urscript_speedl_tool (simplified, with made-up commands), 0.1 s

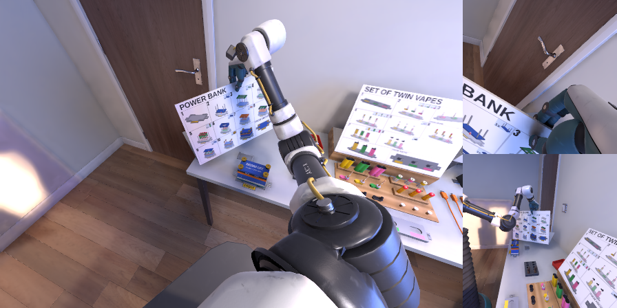R 24 317 620, -5 100 8, -52 -9 85, 0, tips 15 39 124, 23 53 125, 6 52 124, -10 43 56, -22 42 51. Base. Head -39 47. Camera 646, 2 75 66, 100 -2 0

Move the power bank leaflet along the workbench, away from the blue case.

speedl(in_tool([-0.066, -0.028, -0.001, 0.00, -0.05, 0.61]), a=5)
rq_move(255)
set_thumb([0.000, 0.000, 0.000])
set_index([0.000, 0.000, 0.000])
set_middle([0.000, 0.000, 0.000])
set_ring([0.000, 0.000, 0.000])
set_little([0.000, 0.000, 0.000])
set_base([0.000, 0.000, 0.00])
set_head([0.00, 0.00])
